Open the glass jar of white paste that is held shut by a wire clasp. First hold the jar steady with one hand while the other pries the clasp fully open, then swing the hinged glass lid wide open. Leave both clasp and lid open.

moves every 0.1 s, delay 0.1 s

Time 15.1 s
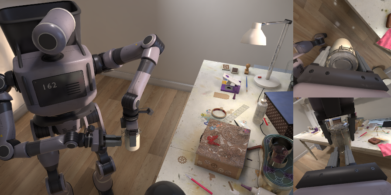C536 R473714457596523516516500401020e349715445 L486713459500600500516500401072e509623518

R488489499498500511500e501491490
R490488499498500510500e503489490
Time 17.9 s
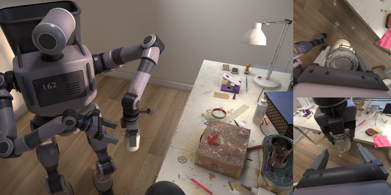C536 R470704456584553514516500401088e358703435 L486713459500600500516500401072e509623518

R508520502503500482500
R509520502503500481500
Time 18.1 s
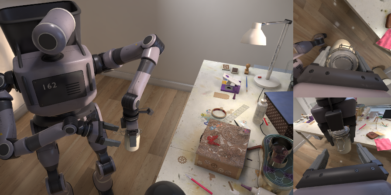C536 R472708457590542515517500401088e355709439 L486713459500600500516500401072e509623518

R510519502503500481500
R512519502503500482500
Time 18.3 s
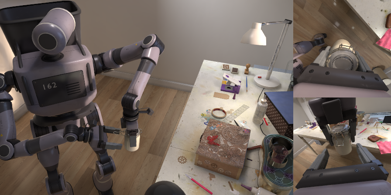C536 R474712457594529516517500401088e351713443 L486713459500600500516500401072e509623518

R516516502503501485500
R520512501502501489500
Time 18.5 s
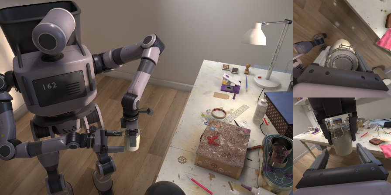C536 R476716458597516517517500402088e351715444 L486713459500600500516500401072e509623518

R521507502501500494500
R521503502
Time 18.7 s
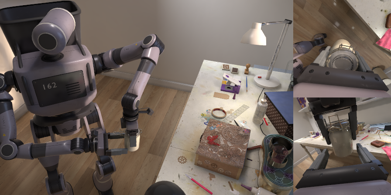C536 R481719459598507517517500401088e354712442 L486713459500600500516500401072e509623518

R521501504
R519500503
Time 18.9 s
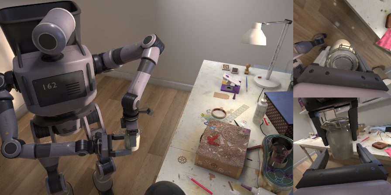C536 R485720459598505517517500401088e359708440 L486713459500600500516500401072e509623518

R511500501
hold
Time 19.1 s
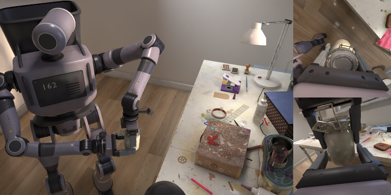C536 R488720459598505517517500401088e364706441 L486713459500600500516500401072e509623517

R500500500
hold
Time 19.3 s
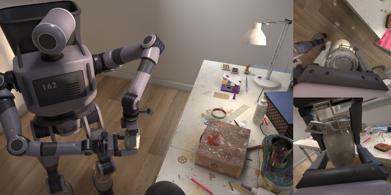C536 R490720460598506517517500401088e365705441 L486713459500600500516500401072e509623518

R500500501500500500460
R500500501500500500460
R500500500500500500460
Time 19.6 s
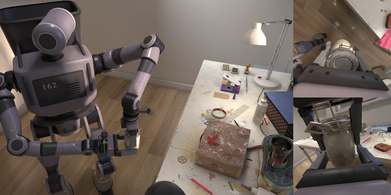C536 R490720460598506517517500401088e365705441 L486713459500600500516500401072e509623518

hold
R500500500500500500460
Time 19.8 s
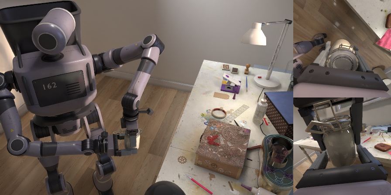C536 R490720460598506517517500401073e365705441 L486713459500600500516500401072e509623518

R499499500500500500490
R499499500500500500490
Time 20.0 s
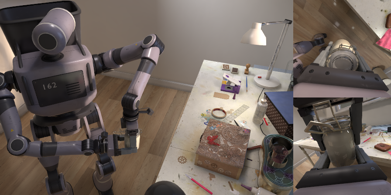C536 R490720460598506517517500401071e365705441 L486713459500600500516500401072e509623518

R500500500500500500490
hold
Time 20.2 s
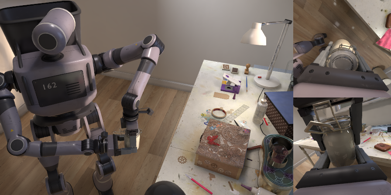C536 R490720460598506517517500401071e365705441 L486713459500600500516500401072e509623518

hold
hold
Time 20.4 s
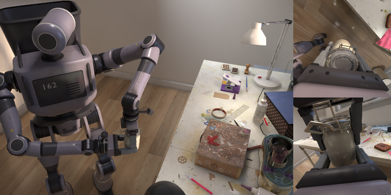C536 R490720460598506517517500401071e365705441 L486713459500600500516500401072e509623518

hold
hold
L500500500500500500510
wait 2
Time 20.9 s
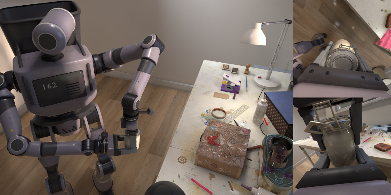C536 R490721460598506517517500401071e365705441 L486714459500600500516500401072e509623517

hold
hold
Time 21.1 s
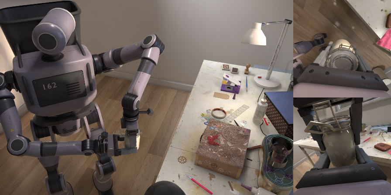C536 R490721460598506517517500401071e365705441 L486714459500600500516500401074e509623517

R500497501500500499500
R500497501 L500497501500500497500e499499499
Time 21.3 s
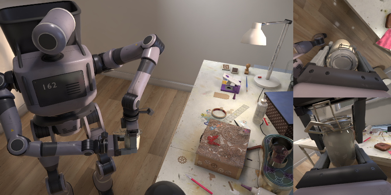C536 R490721460598506517517500401071e365705441 L486713459500600500516500401082e509623518

L502493501501500492500e497498497
L502489501502500488500e494496493
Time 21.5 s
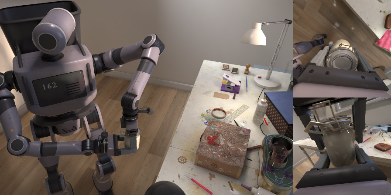C536 R490721460598506517517500401071e365705441 L486713459503600500516500401082e509623517

L502488501503500485500e490494489
L502489500503500483500e491497486
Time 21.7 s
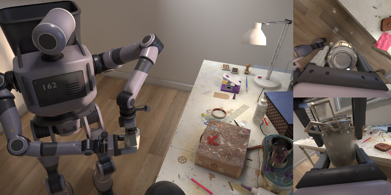C536 R490720460598506517517500401071e365705441 L487710459512599502516500401082e508622516

L501490500503500482500e497509484
L501492501503500483500e503521483
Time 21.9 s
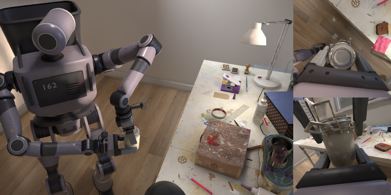C536 R490720460598505517517500401071e365706441 L487708459525597504516500401082e506621513

L501493501503500483500e506530482
L501494500502500485500e505530484
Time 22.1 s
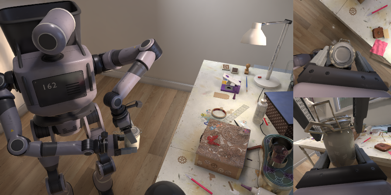C536 R490720460598506517517500401071e365705441 L487706460537593506516500401082e506625510

L500496500501500490500e503521490
L500497501500500495500e501511495
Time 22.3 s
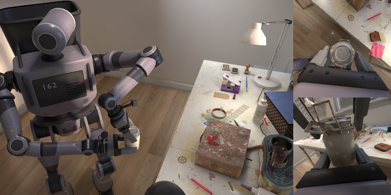C536 R490720460598506517517500401071e365705441 L487705459546588508516500401082e507632507

L501498501500500497500e502504499
L501499501
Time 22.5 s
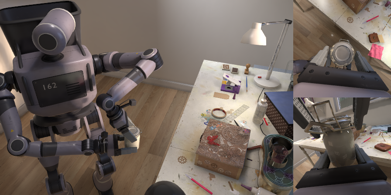C536 R490720460598505517517500401071e365706441 L487704460549587507516500401082e508634505

hold
hold
hold
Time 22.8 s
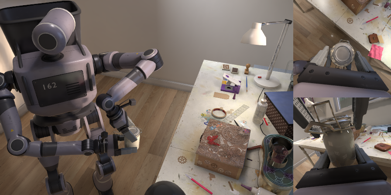C536 R490720460598506517517500401071e365705441 L488704460549587508516500401082e508634505

L500499500500500500485
hold
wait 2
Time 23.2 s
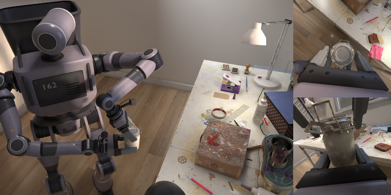C536 R490720460598506517517500401071e365705441 L488704460549587508516500401082e508634505

hold
L500500501500500500497
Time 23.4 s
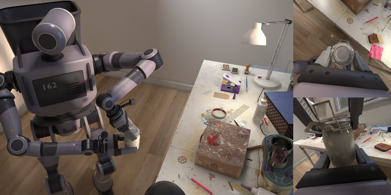C536 R490720460598506517517500401071e365705441 L488704460549587508516500401067e508634505

hold
hold
L500499500500500500496
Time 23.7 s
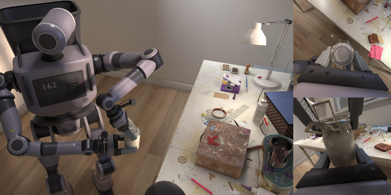C536 R490720460598506517517500401071e365705441 L488704460549587508516500401067e508634505

L501493501501500500509
L503485502e498487506
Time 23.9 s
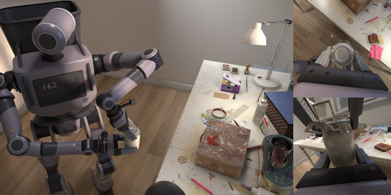C536 R490720460598505517517500401071e365705441 L488704460549587508516500401067e508634505

R499501499 L507481503e498481510
L511482503e498480512
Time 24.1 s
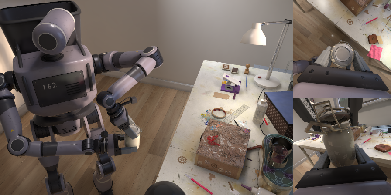C536 R491720460598505517517499401071e365705441 L489700460549587508516500401068e508632507

L514486503500500499500e499483513
L516489504500500500500e503490515
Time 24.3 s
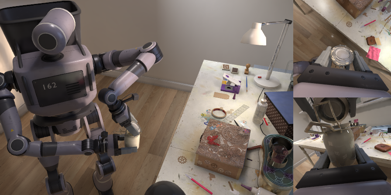C536 R490720460598505517517499401071e365705441 L491697461549587508516500401068e507628509

L515493503499500504500
L512496502499500510500
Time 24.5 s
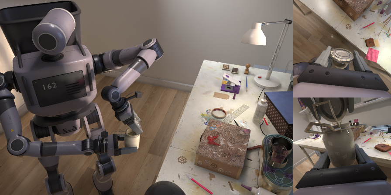C536 R490720460598505517517499401071e365705441 L495695461548587507516500401068e508626512

L509498502498500514500
L507500502498500517500e513507525
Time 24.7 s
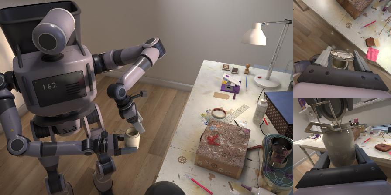C536 R490720460598505517517499401071e365705440 L497694462541591506516500401068e510626517

L506500502498500519500e511505525
L506500502498500520500e508503522
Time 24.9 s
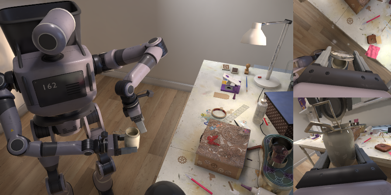C536 R490720460598505517517499402071e365705440 L498695462528596504516500401068e513628522

L506501502497500519500e506501521
L506502501497499519500e505502518
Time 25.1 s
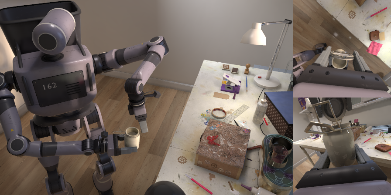C536 R490720460598505517517499402071e365704440 L499695462514599502515500401068e515629527

L505502501498499519500e505505516
L505502501498500518500e505506513
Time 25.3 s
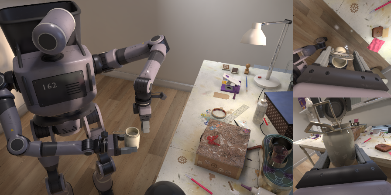C536 R490720460598505517517499402071e365704440 L500695462499600500516500401068e516629531

L506504501498500514500e505508511
L507506501498499510500e504508508
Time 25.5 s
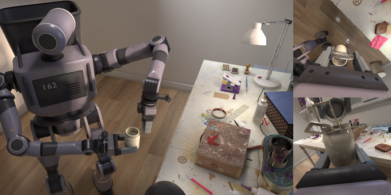C536 R491720460598506517517499402071e365704440 L501696462486599498515500401068e517631534

L506505501499499505500
hold
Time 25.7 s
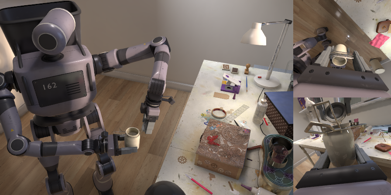C536 R491720460598506517517499402071e365705440 L503698463480598496516500401068e518633536

L501499501
hold
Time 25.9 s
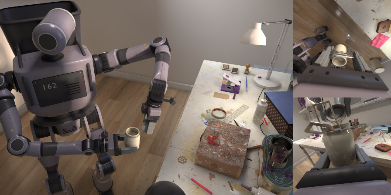C536 R491720460598506517517499402071e365705440 L503698463480598496516499401067e518633536

L501500501500500500519
hold
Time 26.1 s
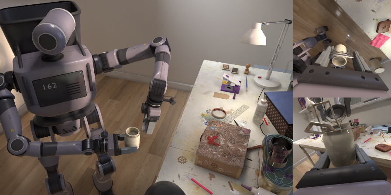C536 R491720460598506517517499402071e365705440 L503698463480598496516499401067e518633536

hold
L500499500
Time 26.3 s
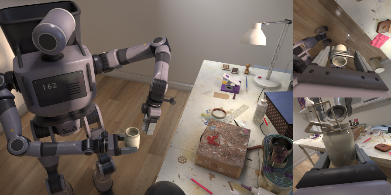C536 R490720460598506517517499401071e365705441 L503698463479598496516499401086e519633536

L497500499501500499500
L487503498501500496500
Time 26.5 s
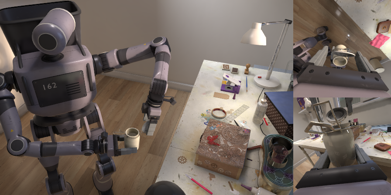C536 R490721459598506516516500401071e365705441 L503698463480598496516499401086e519633536

L477506496501500494500
L472508495501500492500
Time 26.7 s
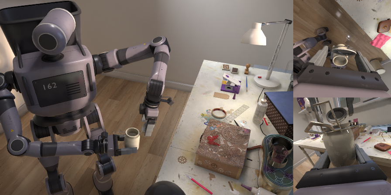C536 R490721460598506517517500401071e365705441 L500699462483598497516500401086e518632535

L472509494501500492500
L474512495501500493500
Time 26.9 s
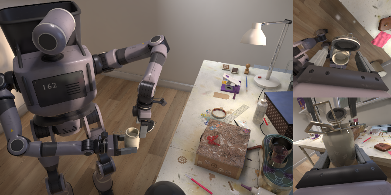C536 R490720460598506517517500401071e365705441 L494700461489599498516500401086e516630531

L478515496501500494500e493496480
L486518498501500496500
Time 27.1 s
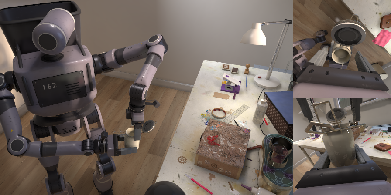C536 R490720460598506517517500401071e365705441 L489703460494600499516500401086e514627527

L492521499500500498500
L497521500
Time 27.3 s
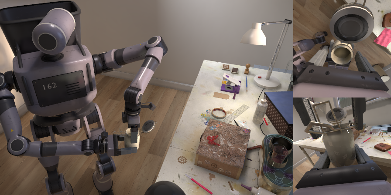C536 R490720460598506517517500401071e365705441 L486707459497600500516500401086e513627523

L499519500
L500512500
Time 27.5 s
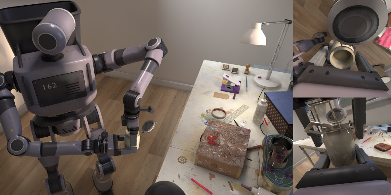C536 R490720460598506517517500401071e365705441 L486712459497600499516500401086e513628521

hold
L500500500
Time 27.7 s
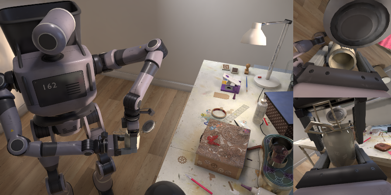C536 R490720460598506517517500401071e365705441 L486714459497600499516500401086e513629520

hold
L500499500500500500460
L500499500500500500460
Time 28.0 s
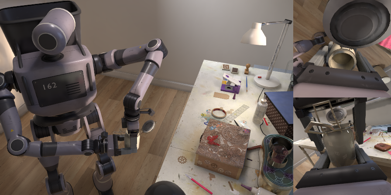C536 R490720460598506517517500401071e365705441 L486714459497600499516500401086e513629520

L500499500500500500460
L500500500500500500460
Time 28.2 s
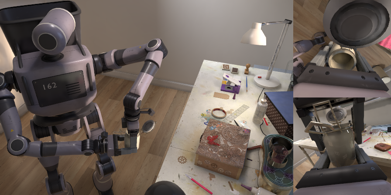C536 R490720460598506517517500401071e365705441 L486714459497600499516500401071e513629520

L500500500500500500490
L500500500500500500490
L500500500500500500490
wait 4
R500499500500500500522
hold
hold
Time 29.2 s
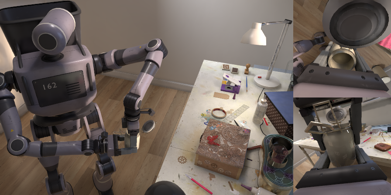C536 R490720460598506517517500401071e365705441 L486714459497600499516500401072e513629520

hold
hold
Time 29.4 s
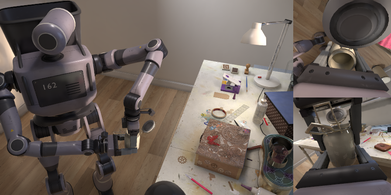C536 R490720460598506517517500401077e365705441 L486714459497600499516500401072e513629520

hold
R491501499 L506498501
